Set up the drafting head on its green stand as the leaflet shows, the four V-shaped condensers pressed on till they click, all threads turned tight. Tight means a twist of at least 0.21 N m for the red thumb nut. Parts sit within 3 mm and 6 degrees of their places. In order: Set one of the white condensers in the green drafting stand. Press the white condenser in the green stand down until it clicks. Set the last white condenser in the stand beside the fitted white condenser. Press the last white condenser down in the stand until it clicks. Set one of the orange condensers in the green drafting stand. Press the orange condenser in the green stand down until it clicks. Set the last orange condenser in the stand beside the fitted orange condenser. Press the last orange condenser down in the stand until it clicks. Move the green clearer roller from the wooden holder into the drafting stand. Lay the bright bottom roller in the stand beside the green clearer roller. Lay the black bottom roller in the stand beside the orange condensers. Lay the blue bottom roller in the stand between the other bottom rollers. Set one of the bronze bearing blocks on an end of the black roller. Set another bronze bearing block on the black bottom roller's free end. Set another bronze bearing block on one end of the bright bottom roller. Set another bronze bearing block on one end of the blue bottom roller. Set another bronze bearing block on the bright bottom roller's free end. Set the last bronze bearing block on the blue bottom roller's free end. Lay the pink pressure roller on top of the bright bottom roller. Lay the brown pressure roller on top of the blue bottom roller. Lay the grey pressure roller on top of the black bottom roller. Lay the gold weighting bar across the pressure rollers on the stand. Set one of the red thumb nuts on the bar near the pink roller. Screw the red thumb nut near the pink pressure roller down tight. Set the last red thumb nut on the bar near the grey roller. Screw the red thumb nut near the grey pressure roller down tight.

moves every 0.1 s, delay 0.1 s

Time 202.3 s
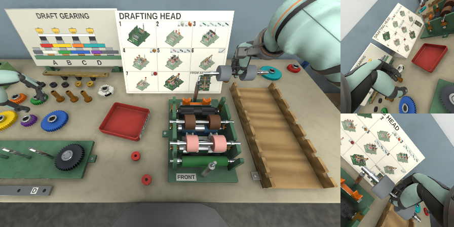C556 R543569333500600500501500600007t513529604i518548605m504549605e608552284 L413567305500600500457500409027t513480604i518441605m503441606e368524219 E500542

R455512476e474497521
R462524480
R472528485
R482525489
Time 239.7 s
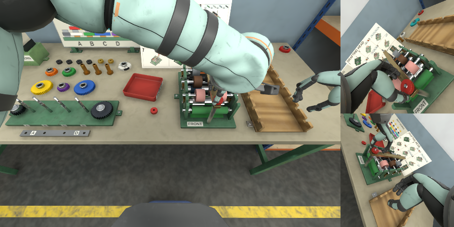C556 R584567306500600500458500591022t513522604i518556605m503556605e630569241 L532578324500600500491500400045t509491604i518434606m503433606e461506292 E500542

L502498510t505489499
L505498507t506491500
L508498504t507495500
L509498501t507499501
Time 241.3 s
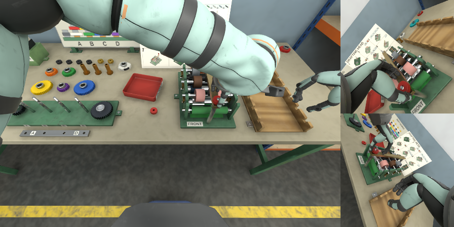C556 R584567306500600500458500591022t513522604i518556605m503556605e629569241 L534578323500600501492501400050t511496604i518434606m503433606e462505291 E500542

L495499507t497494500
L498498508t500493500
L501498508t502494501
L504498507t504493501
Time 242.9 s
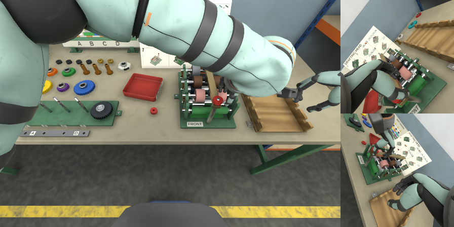C556 R584567306500600500458500591022t513522604i518556605m503556605e629569240 L539578320500600501491501400041t514487604i518434606m503433606e466505289 E500542

L487498495
L493498498
hold
hold
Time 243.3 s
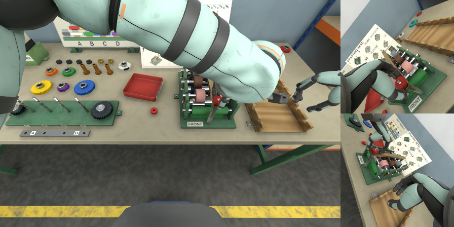C556 R584568306500600500458500591022t513522604i518556605m503556605e629569240 L535578318500600500491501400042t513488604i518434606m503433606e463504289 E500542

hold
Lt500495500i500505499m500506499
hold
Lt500495500i500505500m500506500
Lt500496500i500504500m500505500
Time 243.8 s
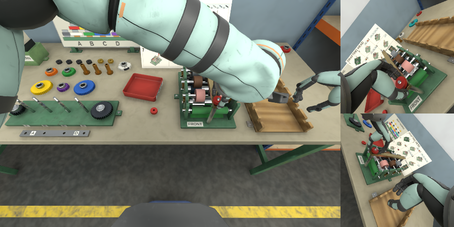C556 R584567306500600500458500591022t513522604i518556605m503556605e629569240 L535578318500600500491500400033t513484604i518438605m503438605e464504289 E500542

Lt500496500i500504500m500505500
Lt500496500i500505500m500506500
Lt500501500i500504500m500505500
Li500504500m500505500
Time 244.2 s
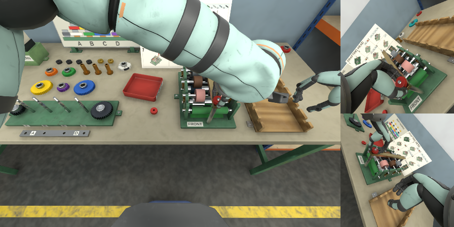C556 R584567306500600500458500591022t513522604i518556605m503556605e629569240 L535578318500600500491500400025t513481605i518442605m503444606e464504289 E500542

Lt500496499i500501499m500501499
Lt501487497i500506498m500503498
Lt502479494i499511496m501506497
Lt502478493i499513496m501507497
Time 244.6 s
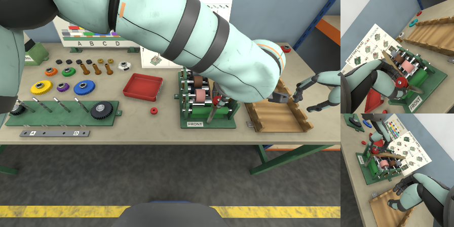C556 R584567306500600500458500591022t513522604i518556605m503556605e629569240 L535578318500600500491500400023t513480604i518444605m503446605e463504289 E500542

L499498499500505500500t502480494
L499498499500519500500
L499498499500530500500m500507497
L499498499500533500500t502480494
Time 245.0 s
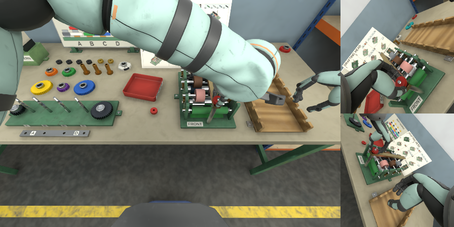C556 R584568306500600500458500591022t513522604i518556605m503556605e629569240 L535578318500600500472500404021t513479604i517444605m504446605e456507294 E500542

L499498499500534500500
L499498498500535500500
L499498499500534500500
L499498499500534500500
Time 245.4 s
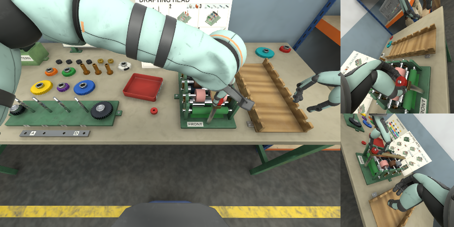C556 R584567306500600500458500591022t513522604i518556605m503556605e630569240 L535578318500600500428500430021t514479604i517444605m503446605e444517299 E500542

L499498498500534500500
L499498498500534500500
L498498498500535500500
L498498498500535500500
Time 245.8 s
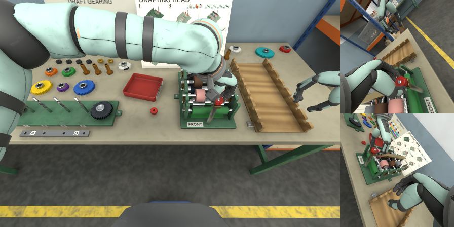C556 R584567306500600500458500591022t513522604i518556605m503556605e629569240 L535578318500600500403500475021t514478604i517444605m503446605e439529303 E500542

L498498498500535500500
L498498498501535500500t498481494i500514496m501506498
L498498498501535500500
L498498498500535500500
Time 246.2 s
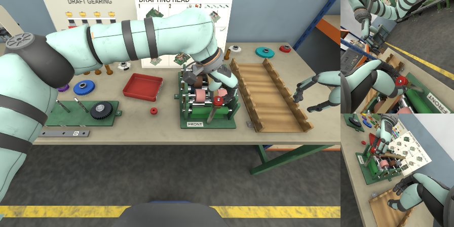C556 R584567306500600500458500591022t513522604i518556605m503556605e629569240 L535578318500600500404500527020t516477604i517443605m503446605e445540304 E500542

L498499498500529500500
L498499498501516500500t496483494i500516495m501507497
hold
hold
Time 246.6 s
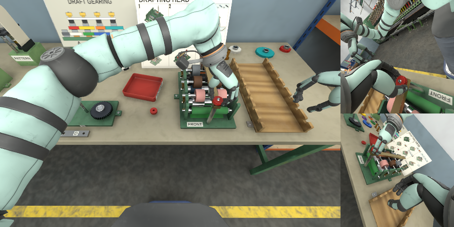C556 R584568306500600500458500591022t513522604i518556605m503556605e629569240 L535578318501600500418501557020t516477604i517443605m503446605e451543303 E500542

Lt494482494
L498498498500500500500
hold
hold
